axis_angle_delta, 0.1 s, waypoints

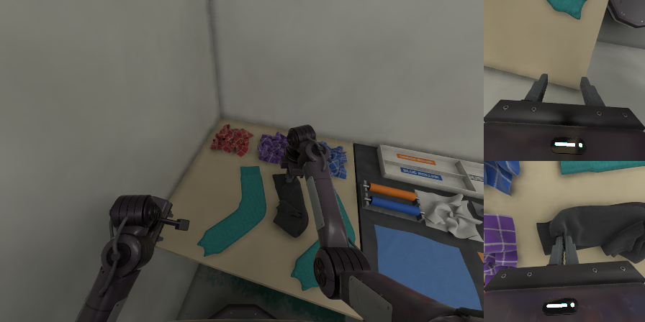R 587 -177 847, 0 0 -100, -100 -5 0, 3. L 379 230 891, 27 6 -96, -93 27 -24, 58. Base. Head 0 49. Camera 133 1 1465, 66 0 -75, 0 -100 0

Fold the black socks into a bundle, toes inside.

right position: -1.9 0.3 1.7; rotation: -0.39 -0.92 0.07 0.3; gripper: 0.0
left position: 0.0 -0.1 0.0; rotation: 0.90 0.22 0.38 0.5
base: 0.0 0.0 0.0
head: -0.4 0.0
